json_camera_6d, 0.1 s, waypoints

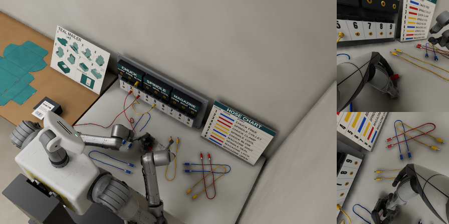R -29 199 1759, -38 -37 85, 62 58 53, 11, tips 16 31 122, 18 70 123, 7 47 80, -11 43 71. L -113 220 1888, 39 82 42, -71 56 -42, 11, tips 17 -32 122, 18 -71 123, 7 -47 80, -11 -43 71. Base. Camera 1715, 8 -54 -84
{"right": {"position": [-0.029, 0.199, 1.759], "rotation": [0.689, -0.725, -0.008, 0.619, 0.582, 0.527], "gripper": 0.011, "thumb": [0.016, 0.031, 0.122], "index": [0.018, 0.070, 0.123], "middle": [0.007, 0.047, 0.080], "ring": [-0.011, 0.043, 0.071]}, "left": {"position": [-0.113, 0.220, 1.888], "rotation": [0.582, 0.136, -0.802, -0.713, 0.559, -0.423], "gripper": 0.011, "thumb": [0.017, -0.032, 0.122], "index": [0.018, -0.071, 0.123], "middle": [0.007, -0.047, 0.080], "ring": [-0.011, -0.043, 0.071]}, "base": [0.000, 0.000, 0.000]}

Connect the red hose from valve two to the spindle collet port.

{"right": {"position": [-0.029, 0.198, 1.760], "rotation": [0.690, -0.724, -0.008, 0.617, 0.582, 0.530], "gripper": 0.012, "thumb": [0.016, 0.031, 0.122], "index": [0.018, 0.070, 0.123], "middle": [0.006, 0.047, 0.079], "ring": [-0.011, 0.044, 0.071]}, "left": {"position": [-0.113, 0.220, 1.889], "rotation": [0.583, 0.136, -0.801, -0.711, 0.563, -0.422], "gripper": 0.003, "thumb": [0.018, -0.038, 0.123], "index": [0.019, -0.065, 0.124], "middle": [0.007, -0.047, 0.080], "ring": [-0.011, -0.043, 0.071]}, "base": [0.000, 0.000, 0.001]}
